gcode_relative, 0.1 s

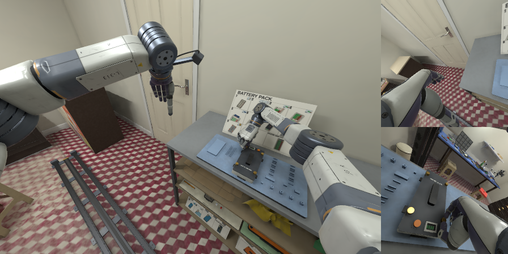R 572 -441 39, 0 0 -100, -41 91 0, 2, tips 18 34 105, 18 59 107, 6 43 72, -10 40 64, -21 40 57. L 589 -39 341, 0 0 -100, -100 0 0, 96, tips 15 12 123, 21 -106 124, 4 -106 125, -13 -107 122, -28 -104 102. Base. Camera 136 -20 557, 79 -18 -58, -23 -97 0

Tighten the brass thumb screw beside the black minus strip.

T1 G91 G1 X-0.2 Y-0.9 Z-0.2 A-0.1 B0.1 C-8.7 S0.0
T1 M100 (middle) 0.0 0.1 -1.2
T1 M100 (ring) 0.0 -0.1 -1.3
